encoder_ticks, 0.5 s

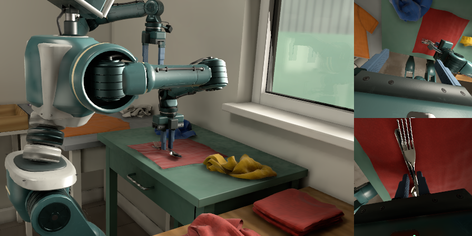R joints 92 9 -109 96 -90 71 -3, 396 22 851, 0 0 -100, 100 -2 0, 20. L joints 130 42 -105 99 120 -98 55, 423 189 1148, 0 0 -100, 0 -100 0, 110. Torso joints 377. Base. Camera -340 -1106 1291, 55 80 -24, 83 -56 4
3097,2153,803,3140,1029,2852,2018,20,3522,2528,858,3175,3418,931,2678,110,377,0,0,2048

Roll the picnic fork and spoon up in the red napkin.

3117,2162,818,3157,1047,2869,2019,22,3495,2541,864,3218,3397,955,2625,70,377,0,0,2048
